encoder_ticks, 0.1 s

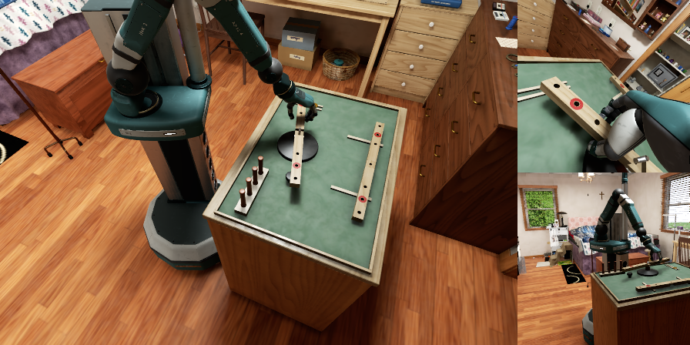R joints -95 30 118 -5 10, -3 531 80, -10 -1 -99, 6 100 -1, 39, tips 15 20 124, 24 74 126, 6 74 126. Torso joints 650. Base. Camera 781 401 767, -61 -2 -79, -2 100 -1
972,2388,3396,1991,2161,39,15,20,124,24,74,126,6,74,126,650,0,0,2048

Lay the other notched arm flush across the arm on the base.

953,2379,3409,1992,2116,38,15,20,124,24,74,126,6,74,126,650,0,0,2048
